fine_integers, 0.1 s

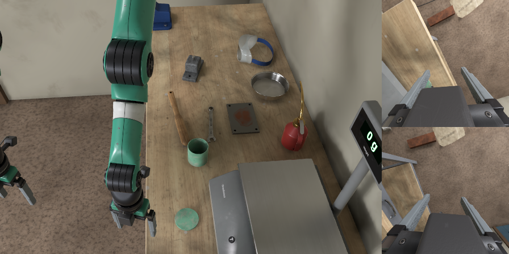R 384 -106 103, 0 0 -100, 0 -100 0, 80. L 387 249 101, 0 0 -100, 0 -100 0, 80. Base. Camera 745 489 971, -64 -16 -75, -25 97 0
38405,-10550,10253,-31414,-1,-12,8000,38664,24881,10145,-31415,2,36,8000,0,0,0

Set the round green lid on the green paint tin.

38299,-10511,10210,-31419,-10,-4,8000,38568,24936,10111,-31416,7,32,8000,1365,-451,-98
